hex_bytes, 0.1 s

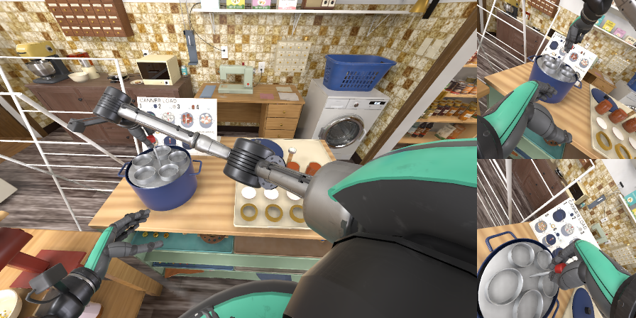R -310 346 453, 12 99 11, -40 -6 92, 3, tips 15 35 124, 23 51 125, 6 55 125, -10 42 59, -21 41 53. L -232 426 185, 68 47 56, 63 1 -77, 90, tips 15 6 124, 21 -99 126, 4 -100 125, -12 -100 122, -28 -100 105. Base. Head -32 42. Camera 599, 0 68 73, 100 -1 0

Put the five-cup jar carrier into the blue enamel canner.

80B7FB84B8067FD81CFFF80C8167F38008008007F87EA7EA8008008008008008008008008008008008000FB800800800800800800800800800800800800800800800800800800800800
